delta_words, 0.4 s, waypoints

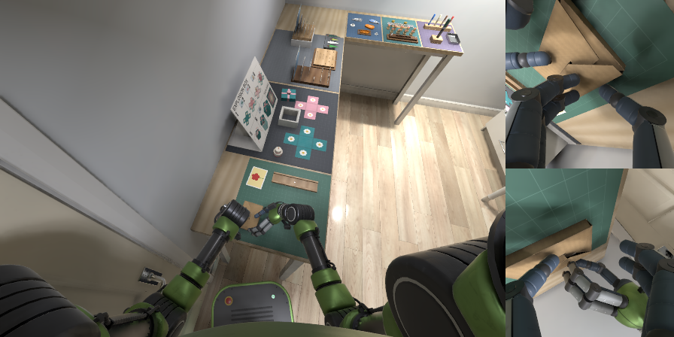R 10 904 301, -74 65 -15, -22 -45 -87, 75, tips 0 -48 146, 12 44 147, -12 44 147. L -57 924 339, 28 87 41, -88 40 -25, 23, tips 0 20 145, 12 -20 146, -12 -20 147. Base. Camera 955, 0 85 53, 100 0 0

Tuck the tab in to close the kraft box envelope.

R down 1 away 2 tipnear 1 open 9t500492499i500501500m500501500 L left 1 down 3 away 2 tipnear 1 close 1t500500500i500501501m500501500 B500500500
